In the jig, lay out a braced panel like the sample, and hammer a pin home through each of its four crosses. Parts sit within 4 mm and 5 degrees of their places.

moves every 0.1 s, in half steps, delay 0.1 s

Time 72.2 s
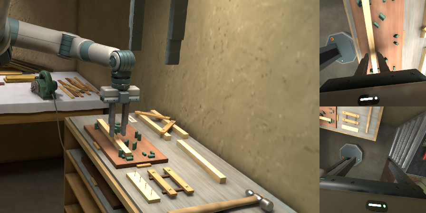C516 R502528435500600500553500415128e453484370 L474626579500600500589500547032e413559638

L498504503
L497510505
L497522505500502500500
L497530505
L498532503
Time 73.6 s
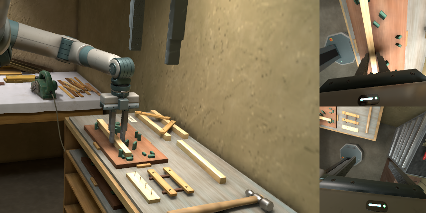C516 R502528435500600500553500415128e453484370 L474632580500600500589500546021e412563637

hold
L497492500
L497478500
L498464499
L500454493
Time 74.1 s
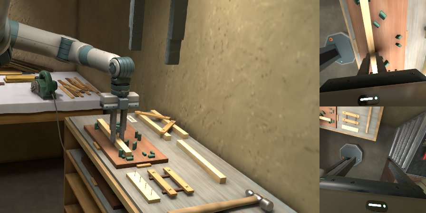C516 R502528435500600500553500415128e453484370 L474631580500600500589500546021e411562638

L500462490
L499482492
L498498496
hold
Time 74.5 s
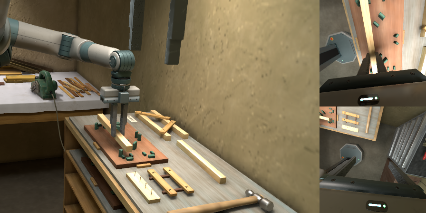C516 R502528435500600500553500415128e453484370 L474626578500600500589500546021e413560638

hold
hold
hold
hold
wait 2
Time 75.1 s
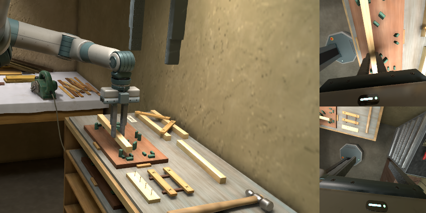C516 R502528435500600500553500415128e453484370 L474627578500600500589500546021e413560637

L499502502e504496498
L499508502e505498496
L497516500500498500500
L497524500
L497528500
